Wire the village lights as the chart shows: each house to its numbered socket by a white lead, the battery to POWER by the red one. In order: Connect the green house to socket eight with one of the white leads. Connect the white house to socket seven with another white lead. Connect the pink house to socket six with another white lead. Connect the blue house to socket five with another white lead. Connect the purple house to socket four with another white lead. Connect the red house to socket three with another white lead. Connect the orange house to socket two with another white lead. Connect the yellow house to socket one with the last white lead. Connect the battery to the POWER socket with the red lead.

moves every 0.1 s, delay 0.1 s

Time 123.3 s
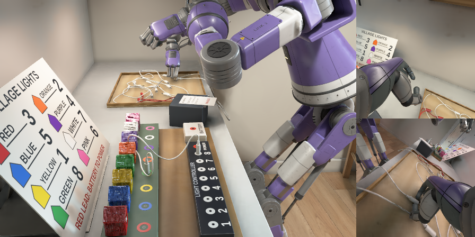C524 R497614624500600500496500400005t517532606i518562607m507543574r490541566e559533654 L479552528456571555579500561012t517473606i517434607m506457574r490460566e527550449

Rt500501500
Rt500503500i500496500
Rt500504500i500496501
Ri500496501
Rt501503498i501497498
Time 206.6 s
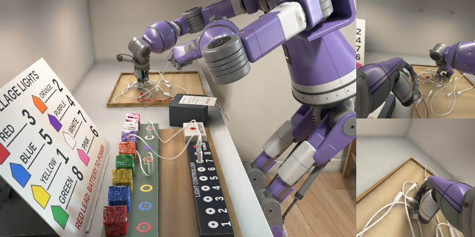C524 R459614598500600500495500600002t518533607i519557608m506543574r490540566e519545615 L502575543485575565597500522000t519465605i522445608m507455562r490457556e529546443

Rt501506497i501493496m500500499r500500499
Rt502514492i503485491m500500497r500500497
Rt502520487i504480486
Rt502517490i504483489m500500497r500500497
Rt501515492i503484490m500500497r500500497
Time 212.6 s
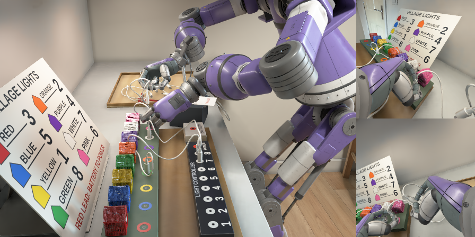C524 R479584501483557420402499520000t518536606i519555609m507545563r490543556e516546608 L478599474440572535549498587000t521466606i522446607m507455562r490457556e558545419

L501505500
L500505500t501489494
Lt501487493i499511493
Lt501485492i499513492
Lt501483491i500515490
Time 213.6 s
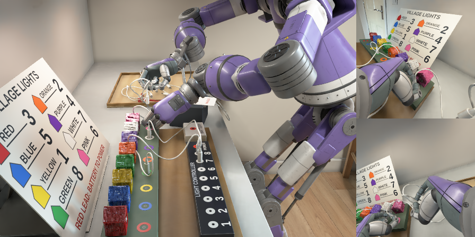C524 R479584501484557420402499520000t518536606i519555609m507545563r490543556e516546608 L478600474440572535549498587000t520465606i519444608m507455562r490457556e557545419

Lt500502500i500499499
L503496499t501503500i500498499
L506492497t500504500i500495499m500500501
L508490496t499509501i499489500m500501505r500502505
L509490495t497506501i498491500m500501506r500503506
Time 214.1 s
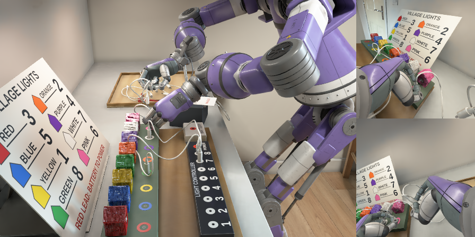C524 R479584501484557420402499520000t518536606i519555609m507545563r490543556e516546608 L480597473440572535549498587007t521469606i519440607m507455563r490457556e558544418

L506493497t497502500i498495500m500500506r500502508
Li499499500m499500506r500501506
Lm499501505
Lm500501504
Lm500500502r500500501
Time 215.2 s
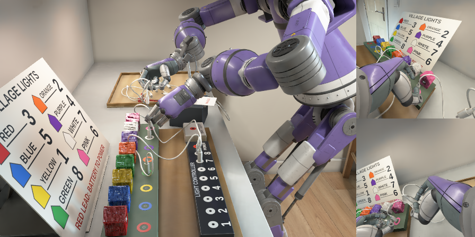C524 R479584501483557420402499520000t518536606i519555609m507545563r490543556e516546608 L481595473440572535549498587012t517472606i517433607m506456574r490460566e560543417

L494507503t500494498i501506498m500500499r500500499
L494508504t500503501i500500501m500500501r500500501
L495508503t500499500i500503499r501500500
L497506502t501494498i501509497m500500498r500499498
Lt500501501i499500500m500500501r500499500
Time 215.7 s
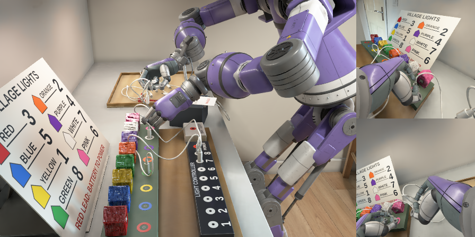C524 R479584501484557420402499520000t518536606i519555609m507545563r490543556e516546608 L478598474440572535549498587007t517469605i518437607m506457574r490460566e558545418

Li499497501m500500501r500500501
Li499494503
Li499496502
L501501500
Lt500499500i500501500
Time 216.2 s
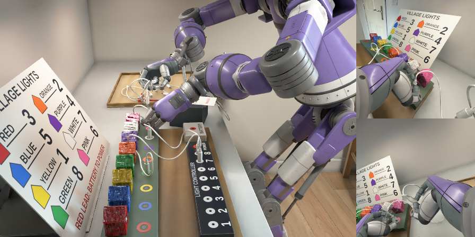C524 R479584501484557420402499520000t518536606i519555609m507545563r490543556e516546608 L478599474440572535549498587009t517470606i518435608m506457574r490460566e558545418

Lt500495500i500506499
hold
Li500506499
Lt500499500i501505500
Li501505500
Lt500499500i501505500
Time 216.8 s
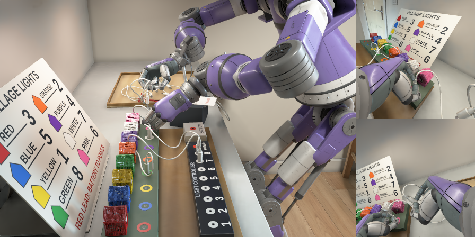C524 R479584501484557420402499520000t518536606i519555609m507545563r490543556e516546608 L478599474440572535549498587001t517465606i518441608m506457574r490460566e558545418

Lt501496498i501506497m500500499r500500499
Lt501487493i502513492m500500497r500500497
Lt503479487i504519486
Lt503479487i504520486m500500497r500500497
Lm500500497r500500497
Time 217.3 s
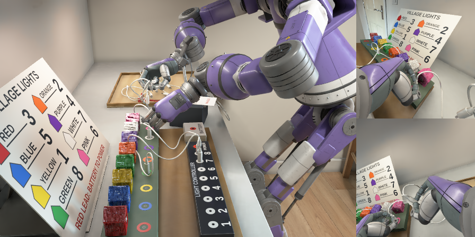C524 R479584501484557420402499520000t518536606i519555609m507545563r490543556e516546608 L479599474440572535549498587000t518465606i521444608m506456572r490460564e558545418

Lt503479486m500500497r500500497
Lm500500497r500500497
Lt503478485i505521485m500500497r500500497
hold
L501502500m500500497r500499497
L501504501
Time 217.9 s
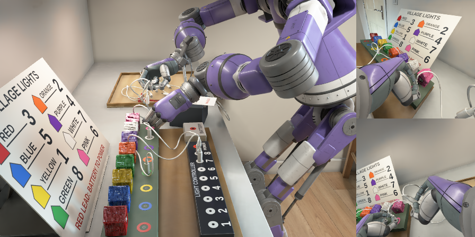C524 R479584501484557420402499520000t518536606i519555609m507545563r490543556e516546608 L478599474440572535549498587000t517465607i518443609m506456567r490460559e558545418

L502507501
L501508501m500499498r500499499
L501509500
L501509501
L502509501m500499499r499499499
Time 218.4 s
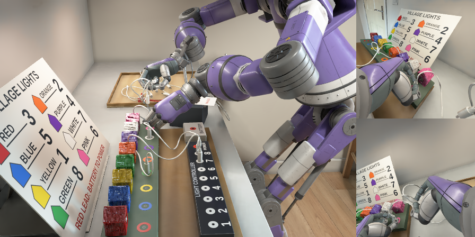C524 R479584501483557420402499520000t518536606i519555609m507545563r490543556e516546608 L479599474439571535549498587000t518465607i519443609m506456564r490458556e558546419

L501509501
hold
hold
hold
L501503500t502479486i504520486r500500501
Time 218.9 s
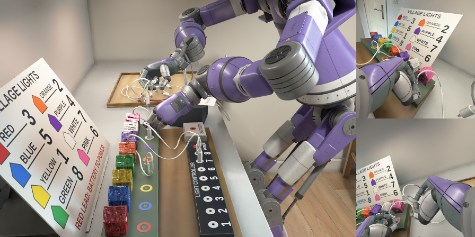C524 R479584501483557420402499520000t518536606i519555609m507545563r490543556e516546608 L479601474440571535549498587000t518465607i519444608m506455563r489457555e558546419

L501501500501500500500t501488494i503511492m500501504r501501504
Lt500501498i500497498m500501506r501503507
R498499502502500499500 L501500500t499508501i499490499m500502509r500501506
R489499512510502497500 L503497498t499510502i499489500m500501507r500501506
R478500523519503495500 L506492496i499489501m500500505r500500505
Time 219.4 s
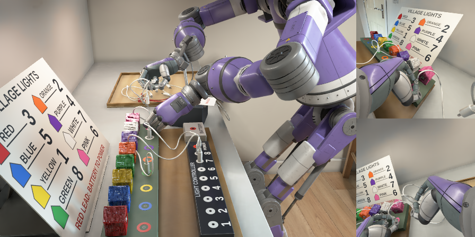C524 R478584502484559421402500520000t518536606i519555609m507545563r490543556e516545608 L479601474440571536549497587006t518468607i518438607m507457570r490459562e558546419

R468500533527504493500e487454497 L510487494t499503499i499493500m500500503
R464501537530503493500e487450491 L513482492
R463501536531497494500e490455490 L514475491t500499498i499497500
R466504530529489496500 L513471492i500501500
R472504520521480499500 L508469492499502497500i500503500e512476489
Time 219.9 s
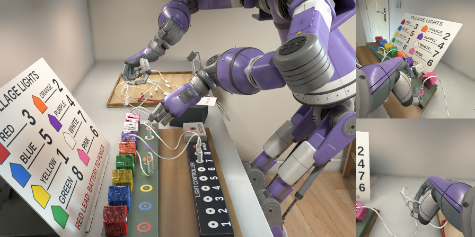C524 R462586520491590458402500521000t518536606i519554609m507545563r490543556e510525606 L485592471439571536549497587015t517473606i517429607m506457574r490459566e563541415

R479506511514472501500 L504471492499506494500i500504500
R485508504509468501500 L499481492498509490500
R487508502508467501500 L496489493498511488500
R487507501506468502500e498490493 L497491495499512489500
R488506501505471502500e497491489 L502491497500513490500
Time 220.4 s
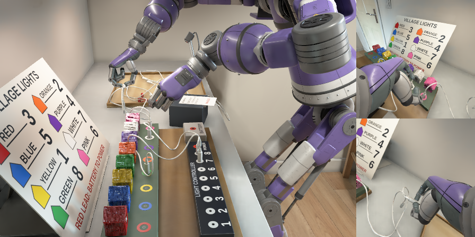C524 R452590525505598479405499470000t518536606i519554609m507545563r490543556e510518605 L486581467456580541559492580013t517473606i517433607m506457574r490459566e569530410

R491508498508474504500e496498485 L507490498501514491500
R495513492513475506500e495504478 L510488499502515491500
R502519486517483509500 L510489498503516492500
R508520482517494511500 L507489497504516494500
R512519480519501514500e496505469 L505490496505517497500
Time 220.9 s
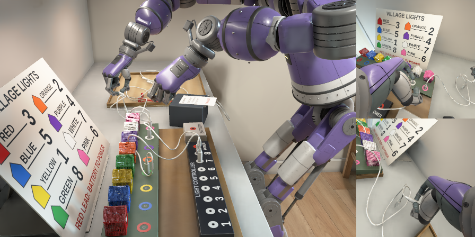C524 R450596522500600501423501436000t518536606i519554609m507545563r490543556e507516595 L491576467480583552576479562013t517473606i517433607m507457574r490459566e576524408

R512517480521504517500e497520468 L504490496505517499500
R510512482523506519500e499528466 L504491496506517501500
R508506486526506521500e502523458 L504490495507517504500
R505499492525506519500e504517459 L504490495507516507500
R501493498522505517500e505515469 L505490495506514510500
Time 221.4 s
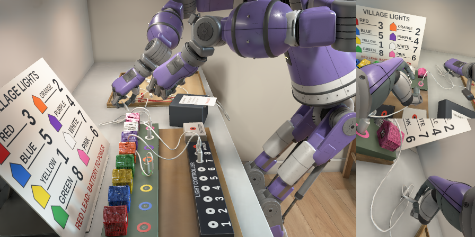C524 R454602515472587540418501442000t518536606i519554609m507545563r490543556e506524577 L494571465496577563591476535013t517473606i517433607m507457574r490459566e584520407

R497489506515504511500e503513488 L506491497505512512500
R495487512508502505500e500505504 L505491497504510513500
R492485515 L505492497503508513500
R493486513 L504494497502506512500
R496490508 L503496498501503508500
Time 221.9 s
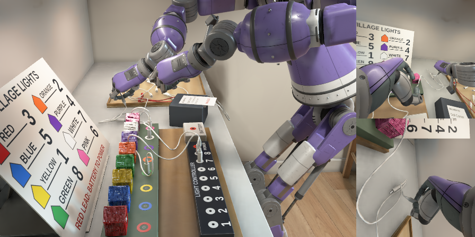C524 R451595521464574556416500446000t518536606i519554609m507545563r490543556e507527573 L496566463492571570599497515013t517473606i517433607m507457574r490459566e593517407

hold
R499500501
hold
hold
hold
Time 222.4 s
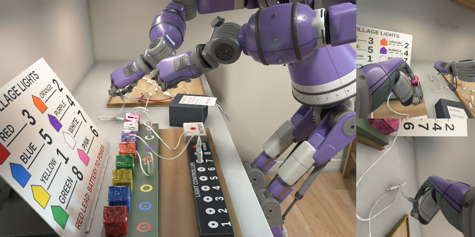C524 R450594522464574556416500446000t518536606i519555609m507545563r490543556e507526574 L497565463490571570599500514013t517473606i517433607m507457574r490459566e594517407

R513496496 L496501504502498498500
R526492491499501500500 L491501508504496496500
R531488486495508498500 L486501511505494494500
R526488484489516495500e501498489 L483501512506492492500
R515490485484522493500e502501491 L481502513506491491500
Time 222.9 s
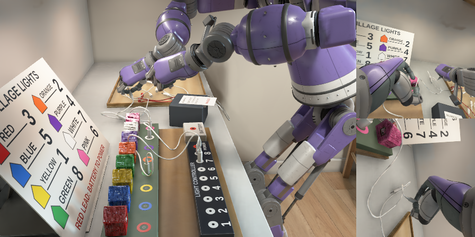C524 R460590518469578555412499452000t518536606i519555609m507545563r490543556e507525574 L492565466490567573598492520013t517473606i517433607m507457574r490459566e590518407

R504492489480524493500e501505494 L480501514507490491500
R499494491477524494500e501507502 L480501515507490491500
R498495493476523495500e500508507 L480502516507490490500
R498495494475521497500e499509511 L481502515507490490500
R499495494473521499500 L481502515507490490500
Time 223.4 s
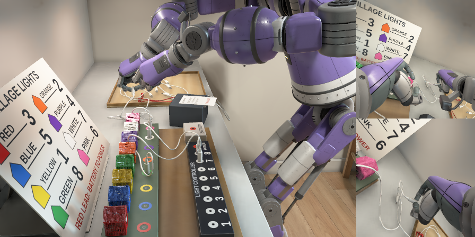C524 R463587511497596528400499492000t518536606i519555609m507545563r490543556e507527572 L482566474488559579590473534013t517473606i517433607m507457574r490459566e578523408

R500495494472519502500 L481501515507491491500
R501496495471518503500 L480501515507490491500
R501497495471517505500 L480502516507490491500
R502498495470516507500e506520525 L480502516506490491500
R502498495471515509500e508522523 L482504518506492491500
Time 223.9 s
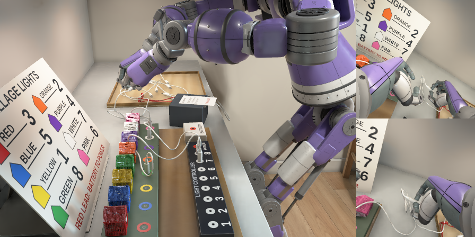C524 R463585506493597479403499526000t518536606i519555609m507545563r490543556e508536583 L472566482483551584577454544013t517473606i517433607m507457574r490459566e564527411

R503499495471514511500e510526521 L484506521505493493500
R503501495471513512500e512531517 L488510522503495496500
R503500495472512513500e514532513 L491510521e482505510
R503500495474511513500e515532508 L495511519501499499500
R503500495478509512500e514528503 L496508515
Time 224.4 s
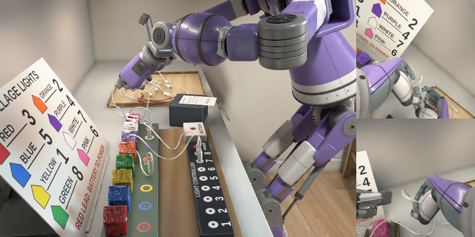C524 R463584502466571439412499548000t518536606i519555609m507545563r490543556e513549593 L465570493480548586568444547013t517473606i517433607m507457574r490459566e552530417

R502501497487506507500e509517500 L498505508500500500500
R501501498
R500500499499501501500 L500500500
hold
hold
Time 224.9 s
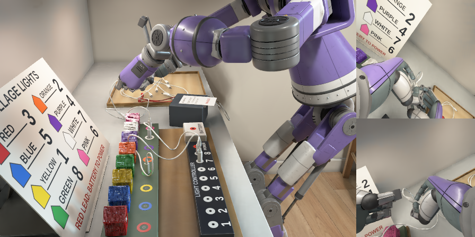C524 R464583501455557431416500555000t518536606i519555609m507545563r490543556e517557594 L464572496480547586568444547013t517473606i517433607m507457574r490459566e549532419

hold
L498511507503499499500
L497522513506498498500
L497523514505499498500
L498513510
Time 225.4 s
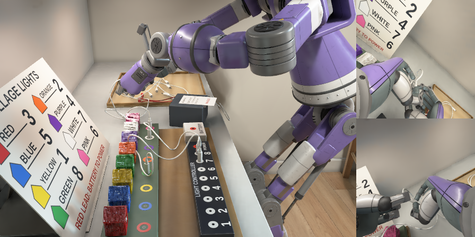C524 R464583501455557431416500555000t518536606i519555609m507545563r490543556e517557593 L463578499480543588567440545013t517473606i517433607m507457574r490459566e548534420

L499506505
R500500500
hold
hold
Lt500497500i501505500
hold
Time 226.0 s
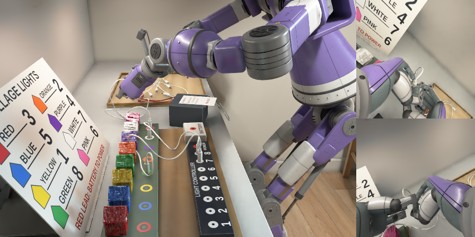C524 R464583501455557431416500555000t518536606i519555609m507545563r490543556e517557593 L463580501480543588566440545013t517473606i517433607m507457574r490459566e547537422

Lt500497500
Lt500497500i500505500
Ri505479484 Li500505500
Lt500497500
Lt500497500i501505500
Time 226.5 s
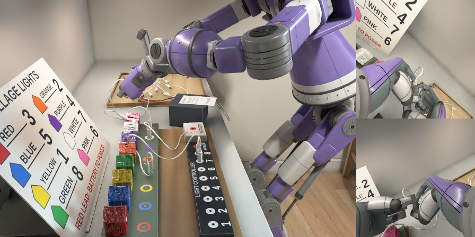C524 R464583501455557431416500555000t518536606i519555609m507545563r490543556e517557593 L463580501480543588566440545004t517468606i518441608m507457574r490459566e547537422

Lt500497500i500501500
Lt500497500i500499500
Lt501498498i501504498r500500499
Lt501490494i502512493m500500497r500500497
Lt502483489i504519487
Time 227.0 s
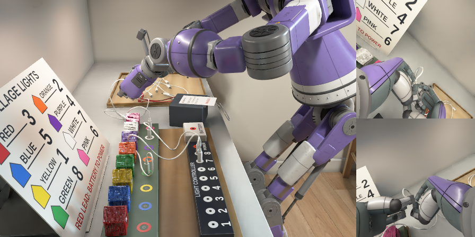C524 R464583501455557431416500555000t518536606i519555609m507545563r490543556e517557594 L463580501480543588566440545001t517465606i519442608m507457574r490459566e547536422

Lt502481488i504519486m500500497r500500497
Lt503480488i505520486m500500497r500500497
Lm500500497
Lm500500497r500500497
Lm500500497r500500497
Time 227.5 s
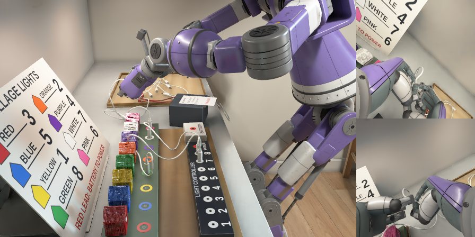C524 R464583501455557431416500555000t518536606i519555609m507545563r490543556e517557594 L463580501480543588566440545000t518465606i518444608m507457569r490459561e547537422

Rt501511494i503488493
Rt499500500i500499500 Lm500500497r500499497
Rt500499500i500501500
Rt500498500i500502500 Lm500500497r500499498
Rt500498500i500502499
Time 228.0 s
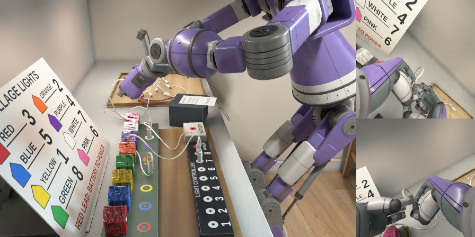C524 R464583501455557431416500555001t517534607i518556610m507545563r490543556e517557594 L463580501480543588567440545000t518465606i518444608m507457565r490458557e547537422

Rt500497500i500502500 Lt502480487m500499498r500499499
Rt500491500i499510499m500499504r500498504
Rt499487500i498516498m500500506r500499505
Rt497485501i498518498m500500506r500499505
Rt496486508i497516504m500500506r500499505
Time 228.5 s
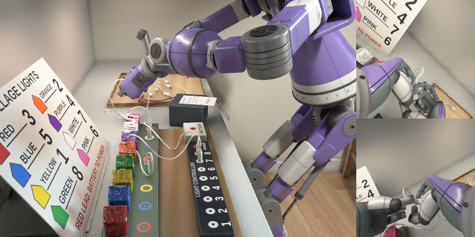C524 R464583501455557431416500555018t517523606i517569608m507544568r490542560e517557593 L463580501480543588567440545000t518465606i518444608m507456563r490457556e547537422

Rt498490506m500499505r500499505
Rt500495503i499505504r500499504
Rt501499499
Rm500500501
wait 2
R504494507 L497499496
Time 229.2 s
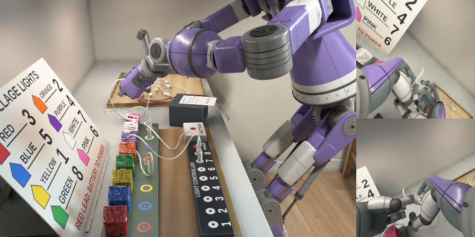C524 R464583501455557431416500555034t515513611i515581612m507543574r490541566e517557593 L463580501480543588566440545000t518465606i518444608m507456563r490457556e547537422

R512485519 L492498488
R513489524501506497500 L493496479
R505505519504516491500e499500492 L501494472
R496521510506524487500e496504469 L511492468
R490527505508527487500 L519491468
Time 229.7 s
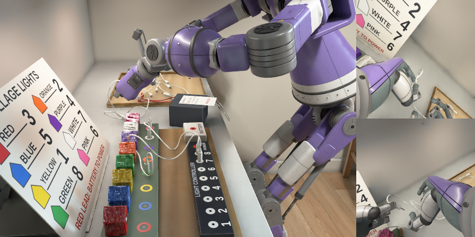C524 R467582510451563440425504566034t515513611i515581612m507543574r490541566e517557593 L462578492480543588566440545000t518465606i518444608m507456563r490457556e552533418

R489530504509528487500 L523491471
R488530504509529488500 L525490472
R489528503509528490500e504501448 L523492475
R490526502509525492500e502492451 L519493478
R493518502507518495500e500488463 L513495485
